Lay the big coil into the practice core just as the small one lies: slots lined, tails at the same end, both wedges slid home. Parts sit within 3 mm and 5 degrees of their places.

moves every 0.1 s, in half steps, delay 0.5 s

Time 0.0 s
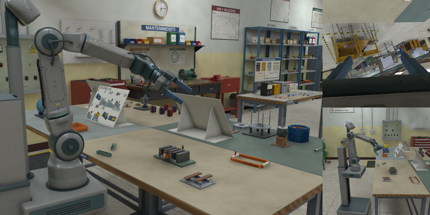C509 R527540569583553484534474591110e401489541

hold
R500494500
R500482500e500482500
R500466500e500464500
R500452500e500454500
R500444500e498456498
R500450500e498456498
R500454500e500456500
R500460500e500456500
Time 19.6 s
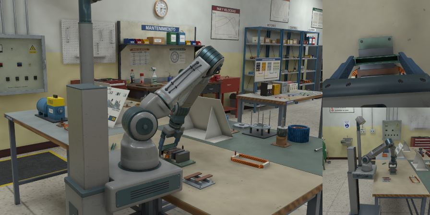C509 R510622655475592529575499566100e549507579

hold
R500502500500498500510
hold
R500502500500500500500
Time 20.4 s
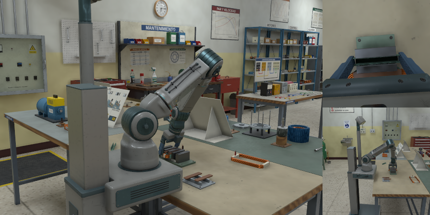C509 R510626656475592529575499566100e549509582

hold
R500488500
R500472500
R500448500
R494432503500498500500
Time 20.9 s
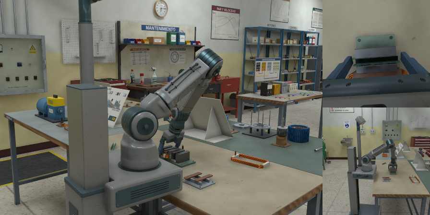C509 R510627656475592529575499566110e549509583

R468432516500490500500
R438448532500480500500e494504515
R415474547500472500500
R406498550500470502500
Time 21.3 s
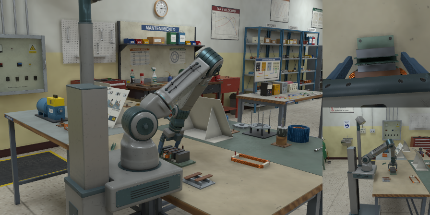C509 R510621656475592529575499566110e549506579

R400510551500468500500
R400510553500468500500
R400510553500468500500
R402510551500470500500
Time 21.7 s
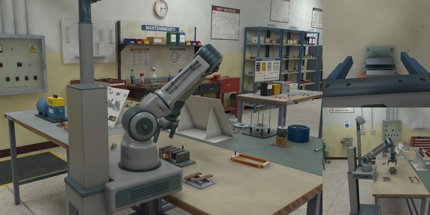C509 R497610663471592525564499577110e547506581

R402510551500470500500
R402508553500468500500e455558576
R402510553500468502500
R402510553500470500500
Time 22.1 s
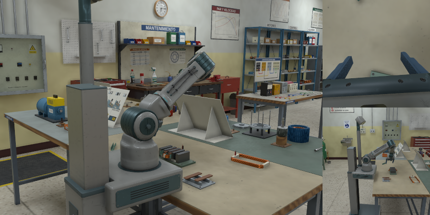C509 R476612674466592517545500590110e541514599

R402510551502470500500
R403512549502470500500
R417524543500474500500
R434532535500480500500
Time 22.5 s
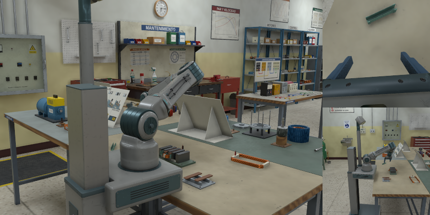C509 R455615685463592508523501597110e531526615

R460532521502488500500
R485524508
R498514502
R500506500500500502500
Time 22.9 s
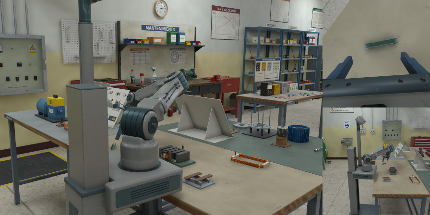C509 R436618695462593500503501600110e514537628

hold
R502498500500500500500
R502500500
R498508500
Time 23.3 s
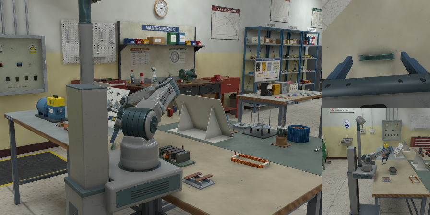C509 R433623697462593500499500600110e509542632

R498520498
R498534498e501522504
R498542498e499530506
R498538500
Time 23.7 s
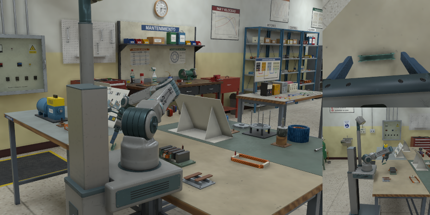C509 R433623697462592500499500600110e509543632

R500526500
R500512500
hold
hold
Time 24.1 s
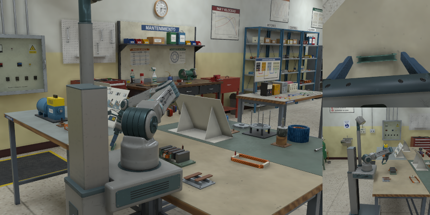C509 R432629696462592499499500600110e508547633

R500500500500498500484
hold
R500500498500500500500
hold
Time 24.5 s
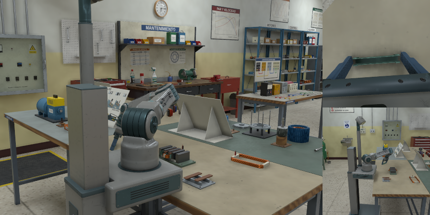C509 R432633697462592500499500600110e508549633

hold
hold
R500488500
R500472500
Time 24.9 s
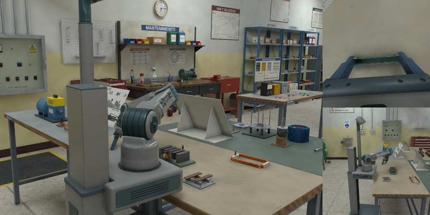C509 R432633696462592499499500600100e508549633

R500446500
R504426498
R519412490500504500500
R539412477500510500500e546436466
R565436459500518500500e571438453
